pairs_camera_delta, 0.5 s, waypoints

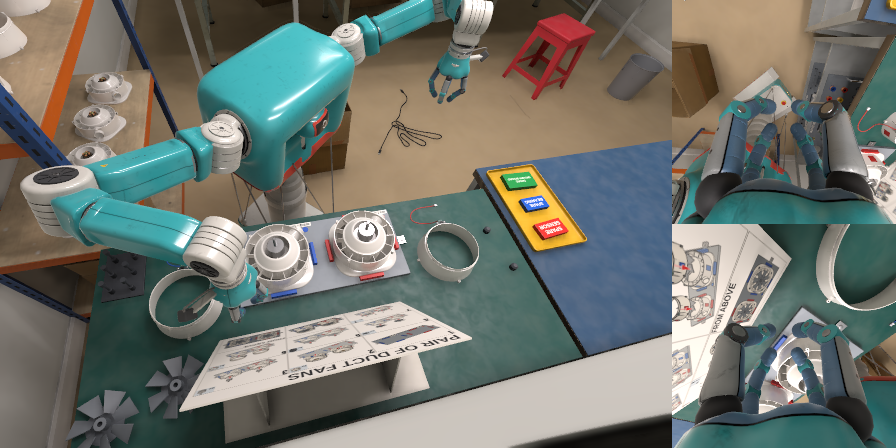R -184 148 647, -6 54 84, -5 -84 53, 28, tips 0 -21 123, 21 0 123, 0 21 123, -21 0 123. L 309 -372 954, -7 54 84, 91 38 -18, 27, tips 0 20 123, 21 0 123, 0 -20 123, -20 0 123. Base. Camera 764, 6 -54 -84

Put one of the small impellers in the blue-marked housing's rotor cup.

R: position x=-155 y=+118 z=-54 rotation rx=-0.2 ry=-0.1 rz=-0.1 grip=+1 thumb thumb_x=+0 thumb_y=-1 thumb_z=+0 index index_x=+0 index_y=+0 index_z=+0 middle middle_x=+0 middle_y=+0 middle_z=+0 ring ring_x=+0 ring_y=+0 ring_z=+0 | L: position x=+0 y=+0 z=+0 grip=+1 thumb thumb_x=+0 thumb_y=+1 thumb_z=+0 index index_x=+1 index_y=+0 index_z=+0 middle middle_x=+0 middle_y=-1 middle_z=+0 ring ring_x=-1 ring_y=+0 ring_z=+0 | base forward=+0 left=+0 turn_left=+0.0
